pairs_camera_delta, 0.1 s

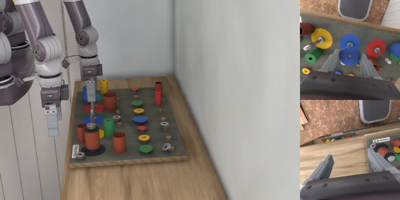R -271 69 1365, 2 92 39, -10 -39 92, 94. L -216 -19 1768, 3 92 39, -10 -39 92, 56. Base. Camera 798, -2 -92 -39

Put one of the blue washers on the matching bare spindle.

R: position x=+0 y=+0 z=+0 rotation rx=+0.0 ry=+0.0 rz=-0.1 | L: position x=+1 y=+7 z=+3 rotation rx=+0.0 ry=+0.0 rz=-0.1 grip=-6 | base forward=+0 left=+0 turn_left=+0.0
